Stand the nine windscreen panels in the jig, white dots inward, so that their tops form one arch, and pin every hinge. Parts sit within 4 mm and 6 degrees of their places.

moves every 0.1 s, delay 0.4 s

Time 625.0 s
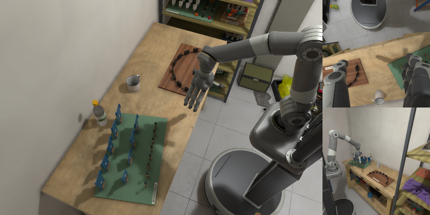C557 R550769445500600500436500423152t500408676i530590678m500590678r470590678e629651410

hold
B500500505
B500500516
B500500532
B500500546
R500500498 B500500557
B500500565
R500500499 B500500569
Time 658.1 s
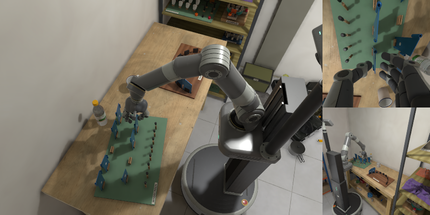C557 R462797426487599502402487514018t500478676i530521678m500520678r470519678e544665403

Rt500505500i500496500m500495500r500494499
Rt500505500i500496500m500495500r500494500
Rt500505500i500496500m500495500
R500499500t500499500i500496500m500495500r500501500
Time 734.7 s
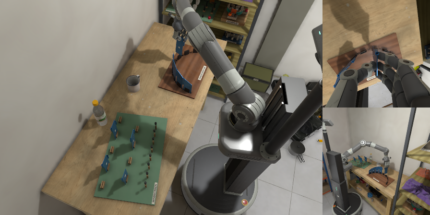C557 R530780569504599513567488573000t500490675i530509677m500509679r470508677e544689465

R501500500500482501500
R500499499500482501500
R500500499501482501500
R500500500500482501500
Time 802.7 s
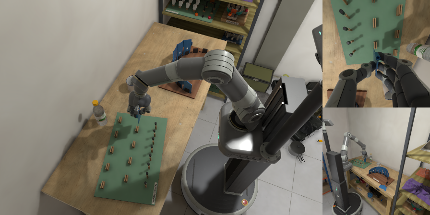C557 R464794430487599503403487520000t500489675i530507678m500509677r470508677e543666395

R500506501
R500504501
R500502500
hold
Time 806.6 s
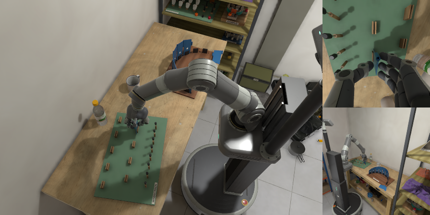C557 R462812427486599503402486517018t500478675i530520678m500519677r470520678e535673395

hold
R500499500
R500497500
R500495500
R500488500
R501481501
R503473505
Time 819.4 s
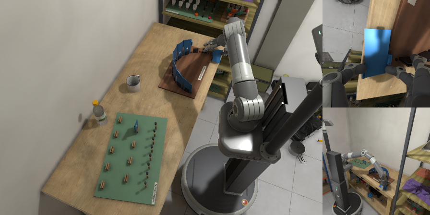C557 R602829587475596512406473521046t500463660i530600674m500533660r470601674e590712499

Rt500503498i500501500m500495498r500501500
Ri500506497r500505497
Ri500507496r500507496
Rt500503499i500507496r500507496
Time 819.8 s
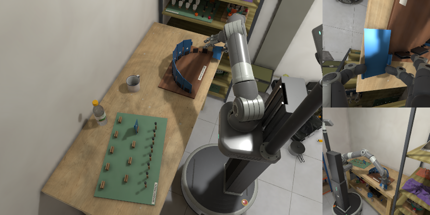C557 R602823589475596512406473521047t500463659i530600673m500533660r470601674e590711498

R501499500500501500500
R501499501500503500500
R501498502500506500500i500502499r500502498
R501497502500509499500
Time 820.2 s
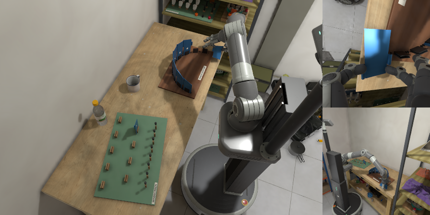C557 R602823589475596511406473521047t500463658i530606670m500533660r470606671e590711498

R502496503499512499500
R503496504499515499500
R504497505499517498500
R503496504499517498500e486502499
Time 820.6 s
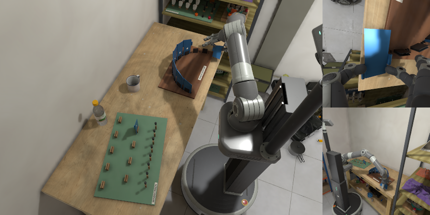C557 R603822590477596513408474530047t500463658i530610668m500533660r470609669e589710498

R504497504499518499500e487503499
R505497504499518499500e488503499
R506498503499518499500
R504499503499518499500
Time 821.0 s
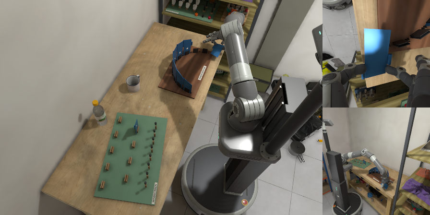C557 R604821592483597517418476552047t500463658i530610668m500533660r470610668e584710497

R504499502499518499500
R505499502499518499500
R507500502499518499500
R506501502499518499500
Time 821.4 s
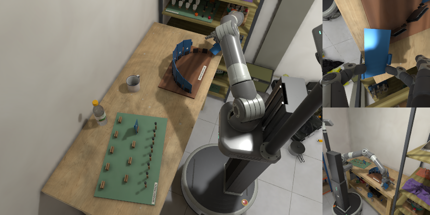C557 R607820594489598519436478574047t500463658i530610668m500533660r470610668e580712497

R505501502498518499500
R505501501498518500500
R506502501499518500500
R506503500499518500500
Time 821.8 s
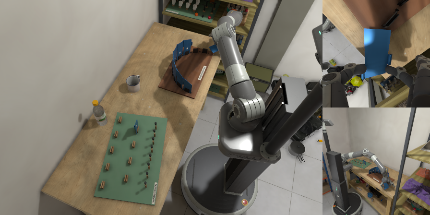C557 R609820594495598519459481589047t500463658i530610668m500533660r470610668e576715497

R505503500499518500500
R505505500499518500500e494514502
R506506499498518500500
R505507499498517500500
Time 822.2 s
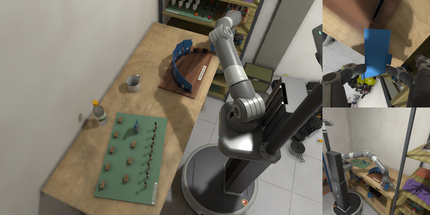C557 R612821595501598517486483598047t500463658i530610668m500533660r470610668e574719498

R505508498499517501500
R504510497499518501500
R504511497499517501500
R503512496499516501500
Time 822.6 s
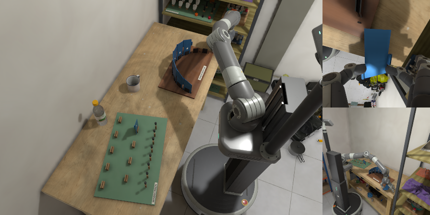C557 R614823595505599514514486598047t500463658i530610668m500533660r470610668e573725499

R503510497499513501500
R501508497500510500500
R501505498500507500500
R500503499500504500500
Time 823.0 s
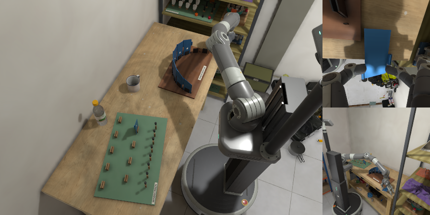C557 R616828593507599510540488591047t500463658i530610668m500533660r470610668e573730500

R501502499
hold
hold
hold
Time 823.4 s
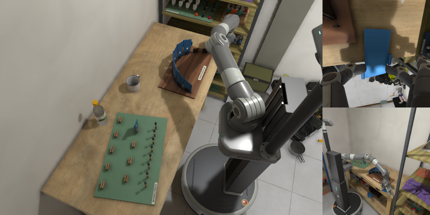C557 R617831592507599509551488585047t500463658i530610668m500533660r470610668e572733500

R498502500498500502500
R497505500497500503500t500504499i500498501m500494498r500498502
R499507500t500505498i500496502m500493497r500496503
R500506500i500495503m500492497r500494504
R499503500t500506498i500494504m500491497r500494504
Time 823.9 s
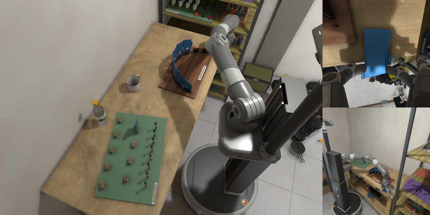C557 R617831592507599509551489585047t500463658i530610668m500533660r470610668e573733501

R500502500i500493504m500490497r500494503
Ri500493504r500494503
hold
R500501500i500495503m500490496r500495502
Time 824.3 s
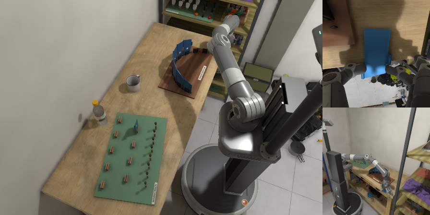C557 R616834592505600506551492586046t500463658i530606670m500533660r470606671e575735501

hold
Ri500497502r500496502
Rt500504504i500502498m500494502r500505497
Rt500497513i500511493m500503511r500519489
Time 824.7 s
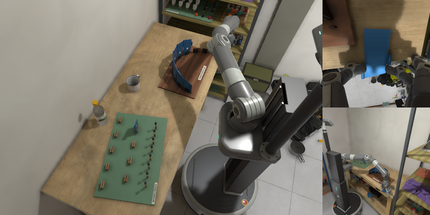C557 R616834592505600507551491586046t500463658i530601674m500533660r470598675e575735501

Rt500490516i500522485m500507513r500520488
Ri500522485m500513513r500517489
Rt500486510m500511508r500513490
Rt500486506m500506504r500510492
Rt500487504m500501501
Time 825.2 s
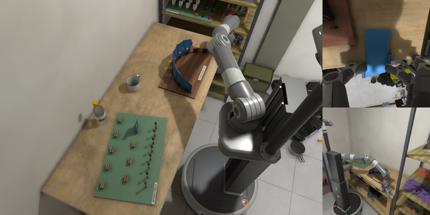C557 R616833592505600507551491586048t500465665i530611668m500536669r470611667e575735501

Rt500487502
Rt500486501
Rt500485501
Rt500482503
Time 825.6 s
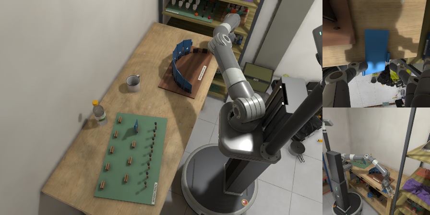C557 R616831593504600506551492586057t500466670i530624657m500546677r470624657e577734502

Rt500480505
Rt500478506
Rt500476507
Rt500474507
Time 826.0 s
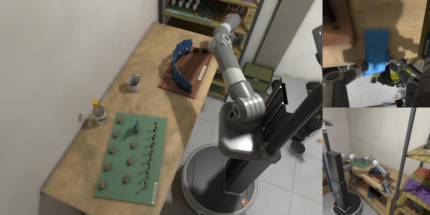C557 R616832593504600506551493586056t500467666i530625657m500546677r470625657e577735502

Rt500473508
R498512497t500473507
R498512497t500473507
R498512497t500474506
Rt500475505
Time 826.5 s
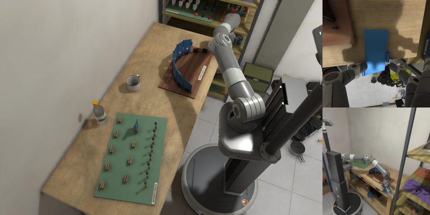C557 R617831593504600506551493586060t500463668i530625657m500546677r470625657e577735502

R497513497t500476503
R497513497
Rt500480502
hold
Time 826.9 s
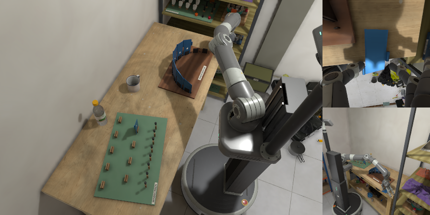C557 R617830593504600506551493586068t500455673i530625657m500546677r470625657e578734502

Rt500484502
Rt500485502
R497513498t500486501
R498509498t500487501
R498503497t500488501
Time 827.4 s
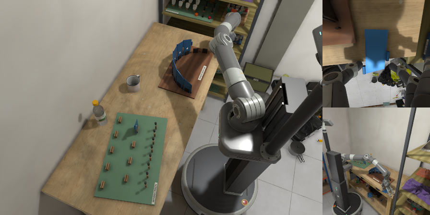C557 R617830593503600505551494586073t500450675i530625657m500546677r470625657e578734502

R498495498t500491501e486495496
R498485500t500496500
R499478500t500508499
R500478500t500511499
R501487500t500511499
hold
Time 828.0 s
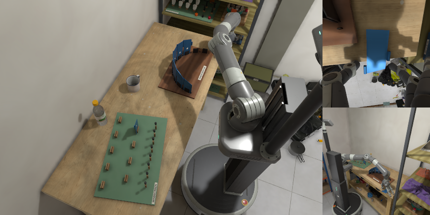C557 R616828592504600506551493586083t500440676i530625657m500546677r470625657e575732501

R500500500
hold
hold
Rt500494502i500495504m500506502r500495504
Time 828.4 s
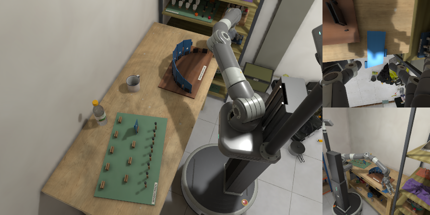C557 R616821592505600507551492586073t500449675i530625657m500546677r470625657e574728500

Rt500480505i500485512m500516503r500485512
Rt500466504i500474518m500533503r500473518
Rt500463500i500471517m500533500r500471517
Rt500474498r500478512
Rt500487497i500488505m500516497r500489505
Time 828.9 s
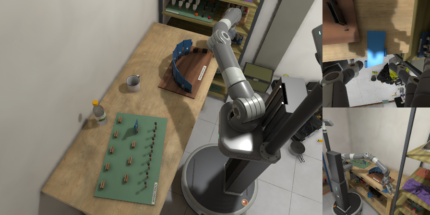C557 R616821592505600507551492586076t500449676i530623659m500549678r470623659e574728500

Rt500493498
Rt500496498
Rt500501498i500495500m500496499r500495500
R501500499500501500500t500511499i500487500m500488500r500488500
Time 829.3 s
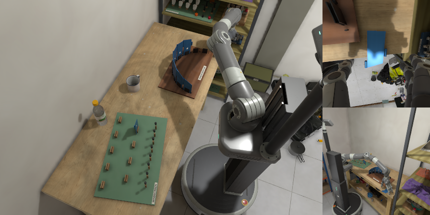C557 R616821592505600507551492586147t500412678i530593677m500583679r470593677e574728500

R501499499499503500500i500488500m500488500r500488500
R502498498498505501500t500510500i500488500m500488500r500489500
R504498497498507502500t500508500i500488500m500488500r500489500
R505498496498509502500t500507500i500488500m500488500r500489500
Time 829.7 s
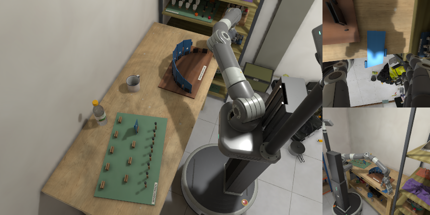C557 R616821592505600507551492585152t500410676i530588678m500587678r470588678e574728500

R505498495497511502500t500506500i500488500m500488500r500489500
R506498495497512503500t500506499i500488500m500488500r500489500
R507498495497513504500t500507499i500488500m500488500r500489500
R507498495496513504500t500508499i500488500m500488500r500489500
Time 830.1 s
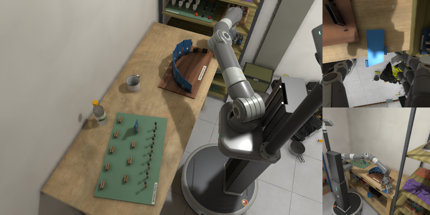C557 R617820591504600504559495581125t500423677i530572678m500571678r470573678e576729501

R506498495496512504500t500510500i500488500m500488500r500489500
R507498495496512505500t500510500i500488500m500488500r500488500
R507498495496512505500t500511500i500488500m500488500r500488500
R506499495497512506500t500511500i500488500m500488500r500488500
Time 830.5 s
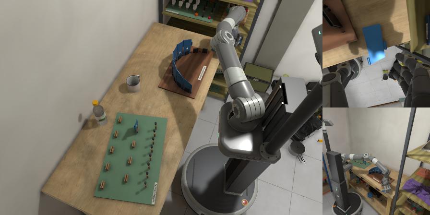C557 R620819589499600499573502568104t500430676i530557678m500557678r470560678e582730502

R505500495497512506500t500511500i500488500m500488500r500488500
R506500496497512506500t500510500i500488500m500488500r500488500
R506500496497512507500t500512500i500488500m500488500r500488500
R506501495497511508500t500512500i500489500m500495500r500487500
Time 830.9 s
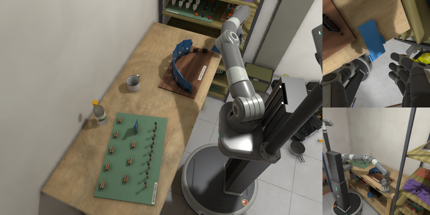C557 R623818587491599493584511552079t500440676i530544678m500543678r470546678e589731503

R505501495497511508500t500512500i500495500m500495500r500494500
R506501495497511508500t500512500i500496500m500496500r500494500
R506502496498511509500t500512500e515506500
R505502496499511510500t500512500
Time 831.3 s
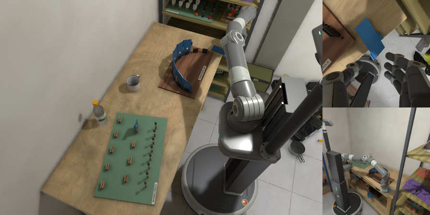C557 R625818585480598492591522535054t500452676i530530678m500529678r470532678e596733504

R505502495499510509500t500502499i500498499m500498499r500498499
R504502496499510509500t500504499i500497499m500497499r500497499
R505503496499510510500t500501500i500499500m500499500r500499500
R505504496499509511500t500505499i500499500m500499500r500498500
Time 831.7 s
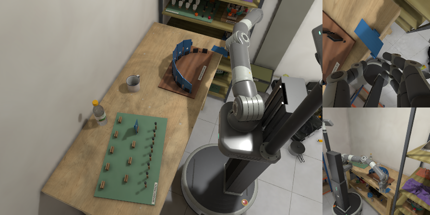C557 R627819583466594493592535518036t500465676i530525678m500525678r470525678e603734504

R504503496500509511500t500508498i500498499m500498499r500497499
R504504496500509510500t500502500i500501500m500501500r500501500
R504504496501509510500i500501500m500501500r500501500
R503504496501509511500t500499501i500503501m500502501r500503501
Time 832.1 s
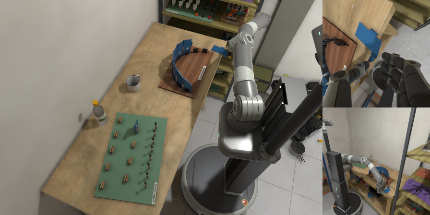C557 R629820581451587498587549504030t500470675i530523678m500523678r470523678e609735504

R504504496501509511500t500500501i500502501
R504505497502509511500
R504505497502509511500
R503506497503508511500
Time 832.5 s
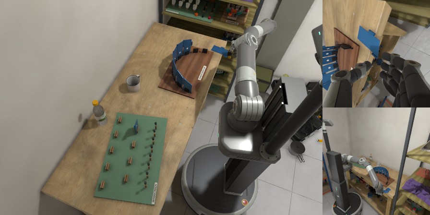C557 R630822580438578506578562492027t500473675i530523677m500523677r470523678e614736503

R502506498503508510500
R502506498503508510500
R502507498504508511500e509510499
R503507499504508512500
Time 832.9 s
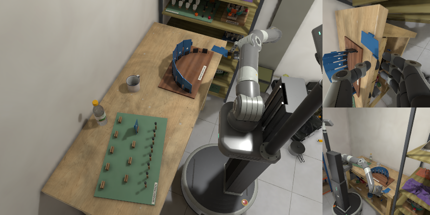C557 R631824579427566517564575484028t500473676i530525678m500524678r470524678e619737502

R502508500504507511500
R501508501505507511500
R500509502505507511500
R501509503506506511500
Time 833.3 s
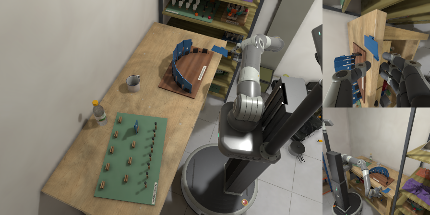C557 R632826578420552530549585482028t500473676i530525678m500524678r470524678e623741502

R500510504506505511500
R500510505506504511500
R499510506505503510500
R498509506504502508500
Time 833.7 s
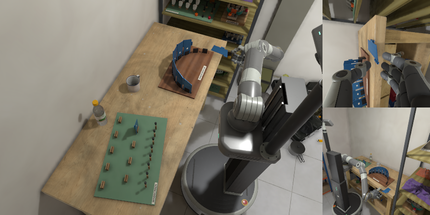C557 R632830579416536542532593484028t500473676i530525678m500524678r470524678e629748500

R498507505504502506500
R499504504503501504500
R500503502501501502500
hold
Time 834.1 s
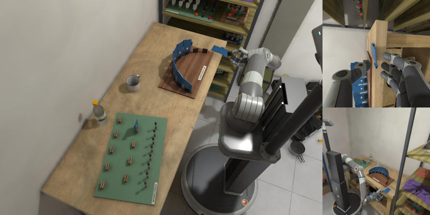C557 R632834582414518548516598491028t500473676i530525678m500524678r470524678e636760496

hold
hold
R493499503503500498500
R486499506505501496500
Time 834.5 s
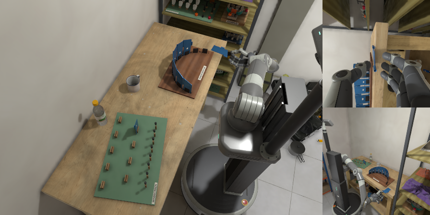C557 R632836584414512550510599494028t500473676i530525678m500524678r470524678e637765495

R482499509
R482500510501500499500
R484500509
R488500507
